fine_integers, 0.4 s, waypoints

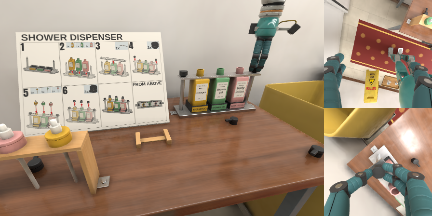R 516 -577 159, 1 0 -100, -61 79 -1, 19, tips 0 -19 145, 12 17 146, -12 17 147. L 343 380 351, 0 0 -100, 0 -100 0, 126, tips 0 75 145, 12 -74 147, -12 -74 147. Base. Head -27 27. Camera 190 -41 265, 79 -40 -45, -45 -89 0
51550,-57667,15862,-10113,29639,-122,1855,0,-1881,14525,1152,1679,14615,-1151,1688,14651,34345,37985,35134,31399,-3,-9,12610,0,7513,14545,1152,-7406,14654,-1152,-7407,14654,0,0,0,-4714,4718

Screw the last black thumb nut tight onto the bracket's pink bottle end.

51512,-57686,15770,3807,31143,-33,390,0,-376,13923,1152,580,14216,-1152,492,14252,34335,37971,35170,31403,-1,1,12610,0,7513,14545,1151,-7409,14653,-1151,-7409,14653,1,-1,0,-4711,4718
